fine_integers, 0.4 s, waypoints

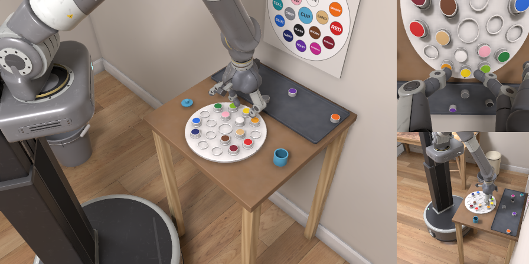R 586 65 867, 8 7 -99, -49 87 2, 45, tips 0 -35 175, 30 118 162, 0 33 178, -30 118 162. Base. Camera 312 -786 1687, 10 69 -72, 98 -21 -7
58573,6474,86668,-7752,29469,701,4457,0,-3505,17543,3034,11811,16241,0,3282,17762,-3034,11778,16240,0,0,0

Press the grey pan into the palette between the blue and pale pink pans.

67219,13160,85863,-7974,30274,428,4502,0,-3553,17615,3034,12499,15658,0,3311,17755,-3034,12413,15699,10,-1,-4
